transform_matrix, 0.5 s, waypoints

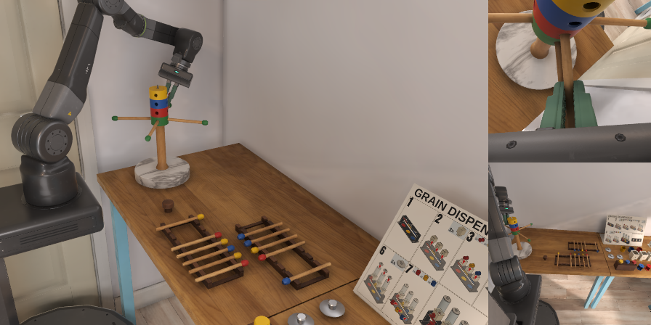R 499 178 245, -49 -14 -86, -76 56 34, 8. Camera -113 -1326 800, 48 76 -44, 85 -52 2
matrix: -0.432 -0.756 -0.492 0.499 -0.818 0.558 -0.138 0.178 0.379 0.343 -0.860 0.245; gripper: 0.008

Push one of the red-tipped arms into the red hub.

matrix: -0.431 -0.756 -0.493 0.494 -0.818 0.558 -0.140 0.172 0.381 0.343 -0.859 0.246; gripper: 0.000
